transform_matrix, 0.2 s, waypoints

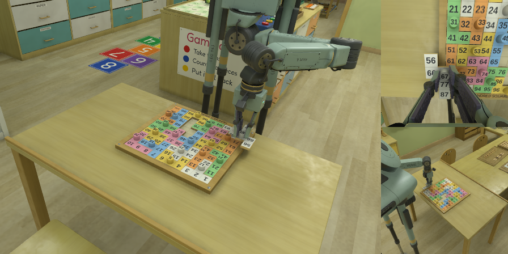R 586 107 72, 0 1 -100, -17 -99 -1, 19. Base. Camera 1390 178 603, -79 -24 -56, -34 94 8
matrix: 0.985 -0.172 -0.004 0.586 -0.172 -0.985 0.008 0.107 -0.005 -0.007 -1.000 0.072; gripper: 0.019
base: 0.000 0.000 0.000

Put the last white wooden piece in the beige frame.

matrix: 0.984 -0.180 0.001 0.582 -0.180 -0.984 0.001 0.051 0.001 -0.001 -1.000 0.072; gripper: 0.011
